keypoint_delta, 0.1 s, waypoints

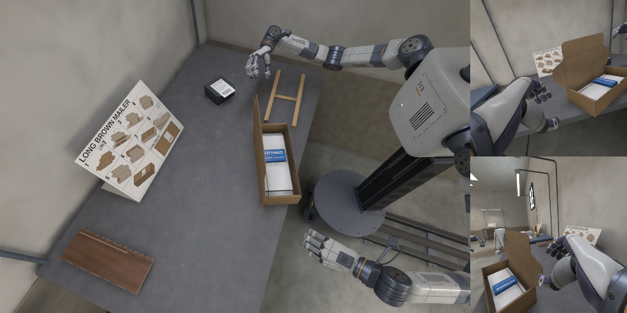R 109 729 828, 6 54 -84, -77 -51 -39, 50, tips 15 15 124, 21 79 125, 4 80 125, -12 80 122, -27 81 109. L 264 807 173, -24 80 56, 88 42 -23, 45, tips 15 -16 124, 21 -77 125, 4 -77 125, -13 -78 122, -27 -80 109. Base. Camera 982, 0 86 50, 100 0 0

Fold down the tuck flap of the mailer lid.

R470508477478489489522495499t501518497i500490498m500494499r500499500l500499500 L432463492507478532525470540t500500500m500501500r500499500l500500500 B500500500
